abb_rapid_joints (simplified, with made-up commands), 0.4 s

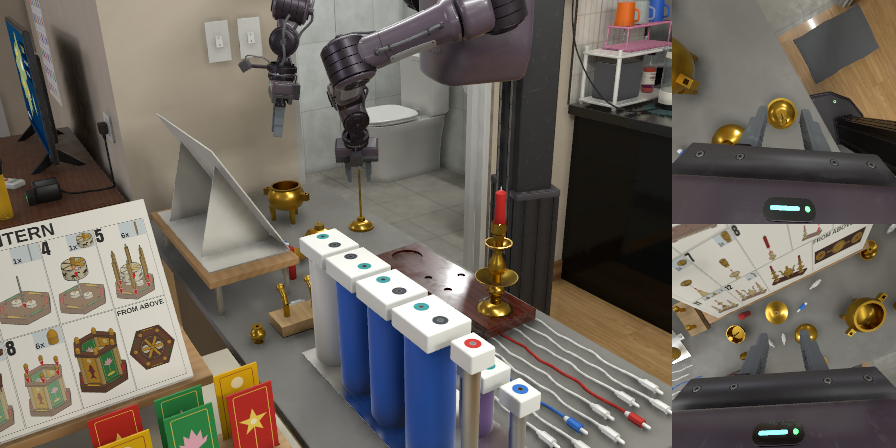R joints 115 23 -122 106 -61 6 -9, 489 -88 333, 17 1 -99, 0 -100 -1, 38. L joints 72 -7 -115 88 -42 -11 -106, 271 -202 151, -11 -41 -91, -97 26 0, 40. Torso joints 878. Base. Camera 590 1446 733, -14 -91 -39, -98 17 -5
T_ROB_R: MoveAbsJ [115.3,23.3,-121.9,106.4,-61.4,6.5,-9.2], v10, fine, tool0;
T_ROB_R: g_MoveTo 38.4;
T_ROB_L: MoveAbsJ [72.5,-6.7,-115.0,88.2,-41.6,-11.2,-105.8], v10, fine, tool0;
T_ROB_L: g_MoveTo 40.2;
Set_torso [877.9];
Set_base [0.0,0.0,0.0];

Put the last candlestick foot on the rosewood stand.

T_ROB_L: MoveAbsJ [72.0,-6.8,-115.5,87.6,-41.1,-11.1,-106.3], v20, fine, tool0;
T_ROB_L: g_MoveTo 0.2;
